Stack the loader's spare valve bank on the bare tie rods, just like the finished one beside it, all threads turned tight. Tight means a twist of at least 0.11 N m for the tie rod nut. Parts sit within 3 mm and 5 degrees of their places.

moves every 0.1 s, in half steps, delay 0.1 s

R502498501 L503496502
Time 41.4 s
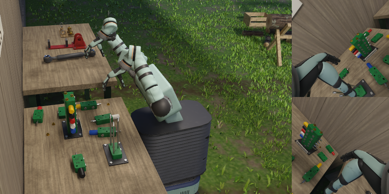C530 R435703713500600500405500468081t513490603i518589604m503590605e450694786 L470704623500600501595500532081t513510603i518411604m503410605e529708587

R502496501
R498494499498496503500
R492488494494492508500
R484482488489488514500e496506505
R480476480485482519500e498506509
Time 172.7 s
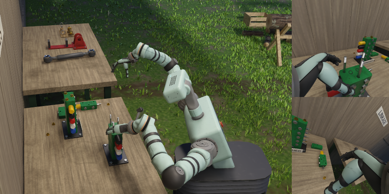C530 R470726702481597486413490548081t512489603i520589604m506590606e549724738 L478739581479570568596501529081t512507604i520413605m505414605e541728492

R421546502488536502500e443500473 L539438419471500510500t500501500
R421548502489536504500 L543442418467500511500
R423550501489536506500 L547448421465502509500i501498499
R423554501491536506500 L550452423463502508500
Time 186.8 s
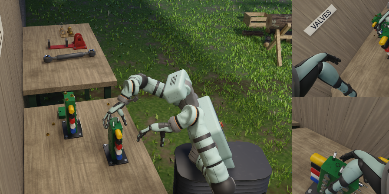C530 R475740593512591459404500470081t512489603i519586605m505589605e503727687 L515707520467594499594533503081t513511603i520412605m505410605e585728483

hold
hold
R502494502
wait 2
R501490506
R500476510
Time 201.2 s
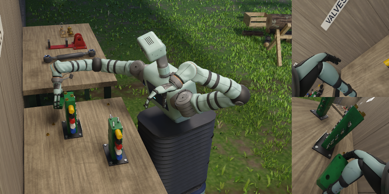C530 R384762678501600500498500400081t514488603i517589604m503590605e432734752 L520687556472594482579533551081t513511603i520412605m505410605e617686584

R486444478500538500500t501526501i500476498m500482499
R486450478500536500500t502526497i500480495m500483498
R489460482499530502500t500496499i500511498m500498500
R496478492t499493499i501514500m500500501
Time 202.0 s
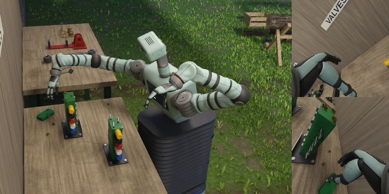C530 R380749673500600501467501406036t513518605i518566605m504566605e430726749 L520687556472594482579533551081t513511603i520412605m505410605e617686584

Rt500504500i500495500m500495500
Rt500504500i500495500m500495500
Rt500504500i500495500m500495500
Rt500504500i500495500m500495500
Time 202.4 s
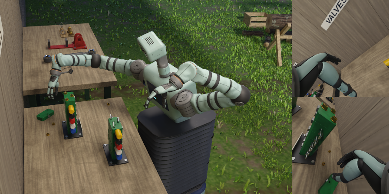C530 R380749673500600501467501406026t513522605i518561605m504561605e430726749 L520687556472594482579533551081t513511603i520412605m505410605e617686584

Rt500504500i500495500m500495500
Rt500504500i500495500m500495500
Rt499504500i500495500m500495500
Rt499505500i500495500m500495500
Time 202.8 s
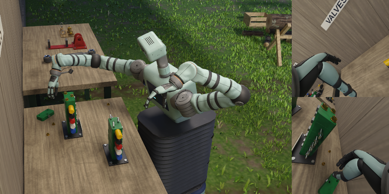C530 R380749673500600501467501406015t513527605i518555605m504555605e430726749 L520687556472594482579533551081t513511603i520412605m505410605e617686584

Rt500505500i500495500m500495500
Rt500505500i500494500m500495500
Rt500505500i500494500m500495500
Rt500505500i500495500m500495500
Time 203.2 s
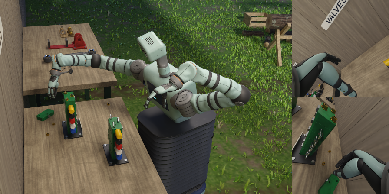C530 R380749673500600501467501406004t513532605i518548606m504549605e430726749 L520687556472594482579533551081t513511603i520412605m505410605e617686584

Rt500499500i500502501m500499500
Rt499485503i501517503m500511503
Rt500469502i502528502m500526503
Rt501465500i502536498m501536501
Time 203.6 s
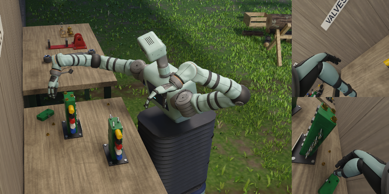C530 R380749673500600501467501406014t512527607i518555608m504552607e430726749 L520687556472594482579533551081t513511603i520412605m505410605e617686584

Rt501473497i501528496m502533497
Rt500480496
Ri500507498
Rt500493498
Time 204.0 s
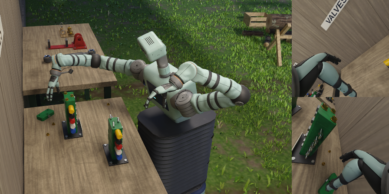C530 R380749673500600501467501406081t513494605i520588605m505588606e430726749 L520687556472594482579533551081t513511603i520412605m505410605e617686584

hold
R500498500500506500500
R497498501498514499500
R495498502498522499500
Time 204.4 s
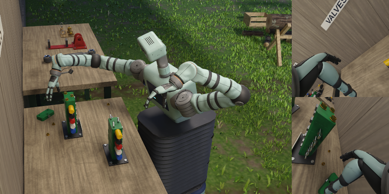C530 R380749673501600500464501407081t513490603i520589604m506589605e430726749 L520687556472594482579533551081t513511603i520412605m505410605e617686584

R494500504496528499500
R494500504494532498500
R492500504495534496500
R490502503495534496500
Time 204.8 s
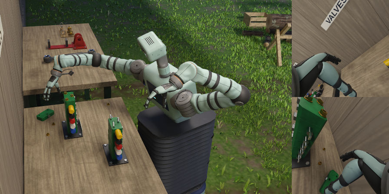C530 R378750673502600497444499417081t513490603i520589604m506589605e431725751 L520687556472594482579533551081t513511603i520412605m505410605e617686584

R492502504492536497500
R492502506492536499500
R492502506492534499500
R492502506490534499500
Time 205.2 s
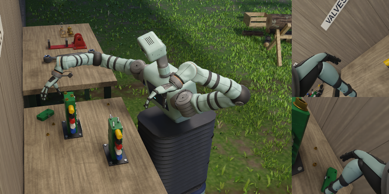C530 R376751674503600491424496435081t513490603i520589604m506589605e432725753 L520687556472594482579533551081t513511603i520412605m505410605e617686584

R492502506488534498500
R492504506486534497500
R492504506485534499500
R492502506485532499500
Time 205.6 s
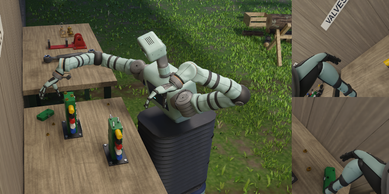C530 R373752674501598481410493458081t513490603i520589604m506589605e433724755 L520687556472594482579533551081t513511603i520412605m505410605e617686584

R493504508485532499500
R493504508483532501500
R491504508483532501500
R491506508481532500500
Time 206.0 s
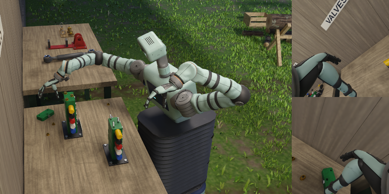C530 R371754675495595470402489482081t513490603i520589604m506589605e434725757 L520687556472594482579533551081t513511603i520412605m505410605e617686584

R494506506481530500500
R493506508480530502500
R493508508478530501500
R495510509478528501500
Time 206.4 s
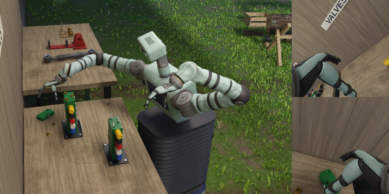C530 R369756677486590458401488507081t513490603i520589604m506589605e435726758 L520687556472594482579533551081t513511603i520412605m505410605e617686584

R495512509478528501500
R496516507477528500500
R496522507477528500500
R496526507478526501500
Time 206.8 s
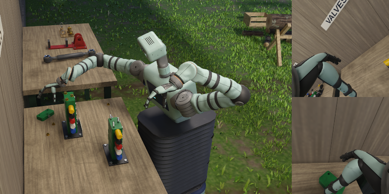C530 R367759678476581447405491530081t513490603i520589604m506589605e436729760 L520687556472594482579533551081t513511603i520412605m505410605e617686584

R499528504479522499500
R499530502482518498500
R500532500485516499500
R500526500490512499500
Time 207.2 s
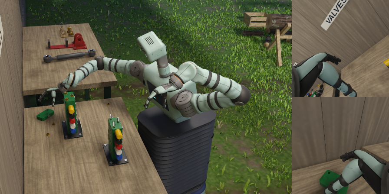C530 R366766678467573441411497546081t513490603i520589604m506589605e436735760 L520687556472594482579533551081t513511603i520412605m505410605e617686584

R500518500492508499500e498512493
R502508501
R502500501
hold
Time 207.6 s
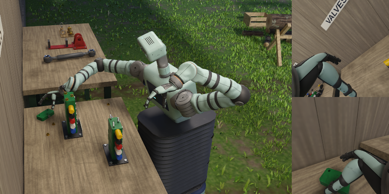C530 R365770678464571439414500550081t513490603i520589604m506589605e436738759 L520687556472594482579533551081t513511603i520412605m505410605e617686584

hold
R501516498t500507501i500498501m500498500
R498536495t500510501i500495501m500495500
R496544494m500495500
R498544493t500506500i500495500m500495500
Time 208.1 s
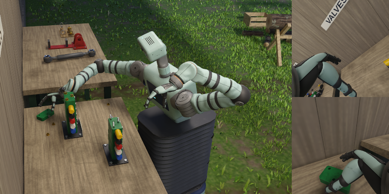C530 R365774677464571439413500550079t513495604i520587605m506588605e436740758 L520687556472594482579533551081t513511603i520412605m505410605e617686584

R499536496t500506500i500496500m500495500
R499526497t500507500i500496500m500495500
R501512498t500507500i500495500m500495500
R502502501501500498500t500507500m500495500
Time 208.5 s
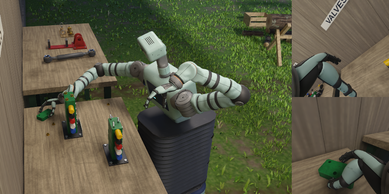C530 R364783676464571439413500550065t513503604i520580605m506581605e436746756 L520687556472594482579533551081t513511603i520412605m505410605e617686584

Rt500507500i500496500m500495500
Rt499501500i500495500m500495500
Rm500495500
Ri500496500m500495500
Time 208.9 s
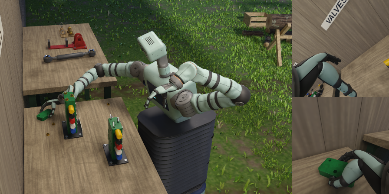C530 R364783676465571439413500550056t513507604i520575605m505575605e436746756 L520687556472594482579533551081t513511603i520412605m505410605e617686584

Ri500501500m500495500
R502496501t500513500i500495500
Rt501526497i499489500m500490499
Rt502536492i499483499m499485497
hold
Ri499483498m499483496
R501494503m500483496
R501482503
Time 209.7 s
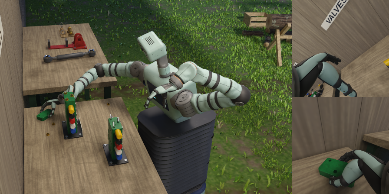C530 R364783676465571439413500550051t513509605i520572606m505572605e436746756 L520687556472594482579533551081t513511603i520412605m505410605e617686584

R502464501
R504442495e492474497
R508424490502498501500e489468494
R512414477503494499500t506534491e486468485
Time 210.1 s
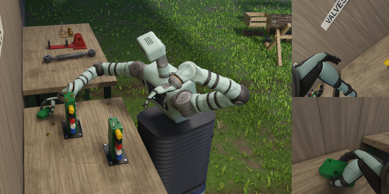C530 R364778675465571439413501550051t510509605i520572606m505572605e436743756 L519687556472594482579533551081t513511603i520412605m505410605e617686584

R517410463503492497500e483470475
R519404456503490499500e482470466
R526404450504488499500e481472462
R531404447504488499500e481472458
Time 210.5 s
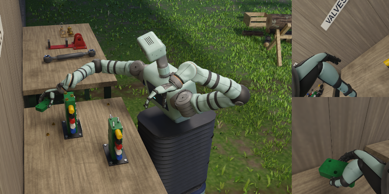C530 R367760668470573439411501545051t511509605i520572606m505572605e432736752 L519687556472594482579533551081t513511603i520412605m505410605e617686585

R533408446504486501500t506534491e480472453
R536410445506486502500e483472452
R540412444508484503500e485470446
R546414446509484505500e487468445
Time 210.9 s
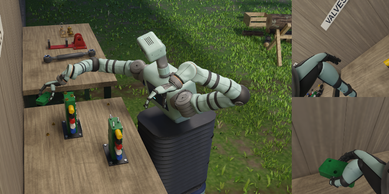C530 R373741656476576439407499536051t512509605i520572606m505572605e428729742 L519687556472594482579533551081t513511603i520412605m505410605e617687584

R553418448509484503500e489466446
R564428450513482505500e493466447
R574434451516478508500e496464450
R583444454521476507500e498462449
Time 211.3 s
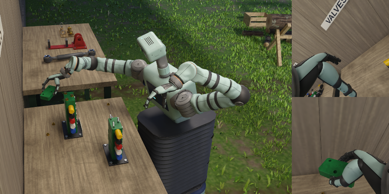C530 R385725644481580444403494524051t512509605i520572606m505572605e426722731 L520687556472594482579533551081t513511603i520412605m505410605e617686585

R588456458523476508500e500464449
R584466463525478508500
R582480471527478509500
R577490478527478509500
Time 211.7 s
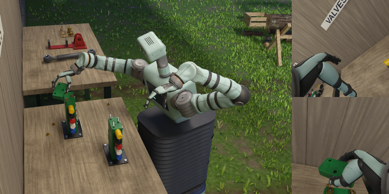C530 R403717634485588455401485505051t513509605i520572606m505572605e426713720 L520687556472594482579533551081t513511603i520412605m505410605e617686585

R572498482528480510500
R568506487528482510500
R564512492529482508500
R560520497531484508500
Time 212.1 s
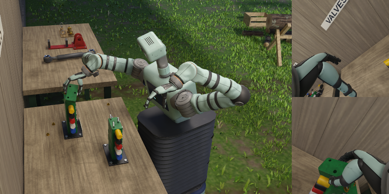C530 R418718630483595473403479486051t514509605i520572606m505572605e428707713 L520687556472594482579533551081t513511603i520412605m505410605e617686584

R556526502533484509500
R554532508533486507500
R551536511532488505500
R545542517533490503500
